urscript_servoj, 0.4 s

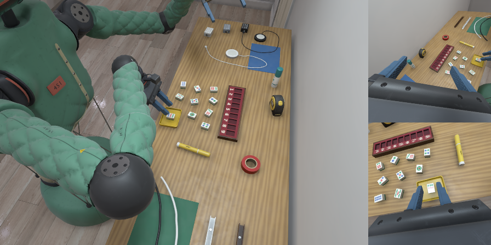R joints 105 21 -103 142 -122 96 122, 520 41 61, 66 0 -75, 0 -100 0, 34. L joints 40 53 1 124 -90 84 -26, 668 354 290, 57 -64 -51, -82 -45 -36, 110. Torso joints 475. Camera 741 -577 808, -15 60 -79, 97 25 0
servoj([1.8353, 0.3665, -1.7903, 2.4697, -2.1374, 1.6782, 2.1221]) # right
rq_move(176) # right
servoj([0.7049, 0.9248, 0.0232, 2.1604, -1.5749, 1.4657, -0.4477]) # left
rq_move(0) # left
set_torso([0.475])

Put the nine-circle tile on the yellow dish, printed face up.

servoj([1.9208, 0.3724, -1.6670, 2.4928, -1.9674, 1.7083, 2.1106]) # right
rq_move(0) # right
servoj([0.7098, 0.9246, 0.0201, 2.1581, -1.5745, 1.4672, -0.4465]) # left
set_torso([0.473])
